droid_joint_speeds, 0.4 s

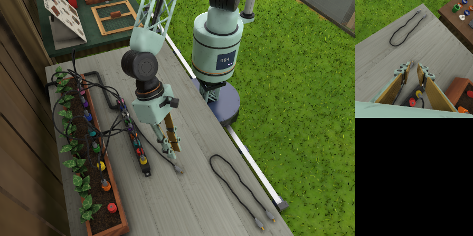R joints 49 41 93 35 42 66, 702 -583 130, 38 14 -91, 60 -79 13, 27. Torso joints 49. Camera 1154 -759 930, -57 24 -79, 40 92 0

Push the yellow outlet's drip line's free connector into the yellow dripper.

[0.21, 0.21, 0.17, 1.10, 0.20, -0.65, 0.75, 0.000]
